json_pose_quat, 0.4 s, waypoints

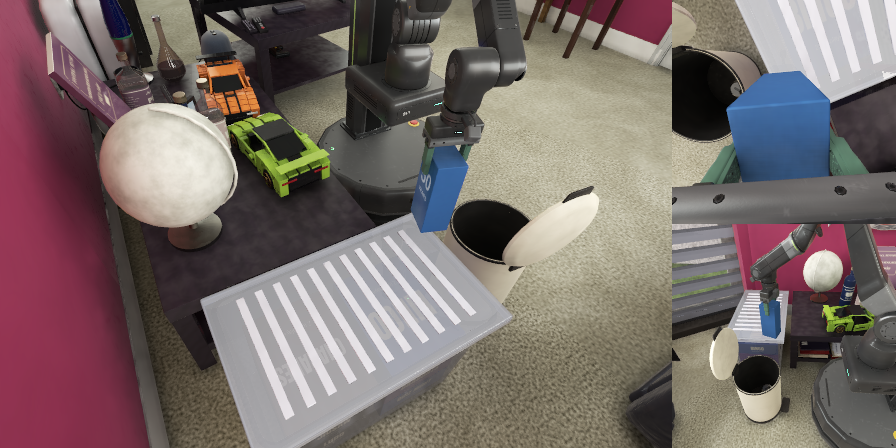R 523 -242 604, 0 0 -100, -33 -95 0, 69. Camera 998 -785 1137, -59 34 -73, 48 88 2
{"arm": {"position": [0.523, -0.242, 0.604], "rotation": [0.002, 0.986, -0.165, 0.000], "gripper": 0.069}}

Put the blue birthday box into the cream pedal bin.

{"arm": {"position": [0.567, -0.132, 0.589], "rotation": [0.000, 0.998, 0.060, 0.002], "gripper": 0.067}}
